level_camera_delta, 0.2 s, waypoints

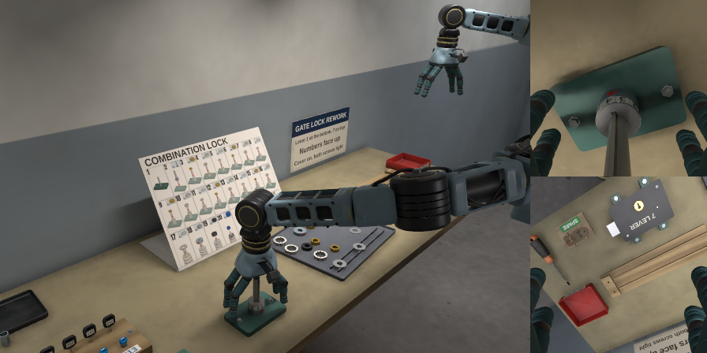R 552 281 1377, 0 100 0, -95 0 -30, 112, tips 19 -66 131, 19 66 131, -19 66 131, -19 -66 131. L -8 619 772, 0 100 1, -91 1 -42, 104, tips 18 61 132, 19 -59 132, -19 -59 132, -19 59 132. Base. Camera 660, 1 39 92, 100 -2 0

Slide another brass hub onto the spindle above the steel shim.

R500500500500500500500 L500500500500500500508t500505499i500493499m500493499r500507499
